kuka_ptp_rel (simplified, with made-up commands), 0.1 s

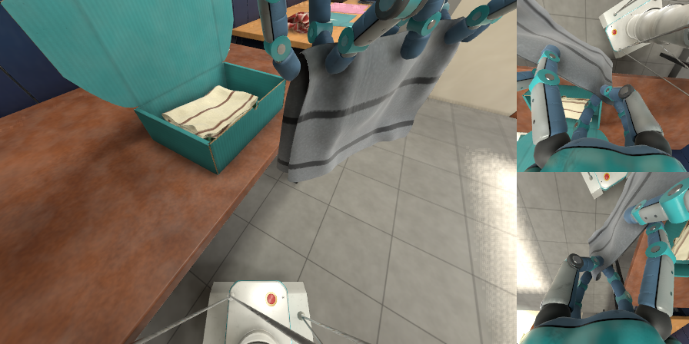R joints 104 61 -97 124 102 -69 62, 362 -183 241, 1 0 -100, 95 30 1, 0, tips 0 -8 121, 76 0 122, 0 6 119, -33 0 124. L joints 113 18 -90 103 -71 69 -59, 295 -55 241, -1 1 -100, -95 -31 0, 0, tips 0 4 121, 76 0 122, 0 -9 121, -33 0 124. Torso joints 500. Base. Head 0 52. Camera 150 0 287, 62 0 -79, 0 -100 0

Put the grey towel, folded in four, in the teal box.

R: PTP_REL {A1 0.08, A2 0.13, A3 0.02, A4 0.32, A5 -0.07, A6 0.02, A7 0.23}
R: GRIP(0.0)
L: PTP_REL {A1 0.12, A2 0.00, A3 0.04, A4 0.24, A5 -0.03, A6 -0.04, A7 0.28}
SET_base({forward 18.2, left -2.5, turn_left 3.38})
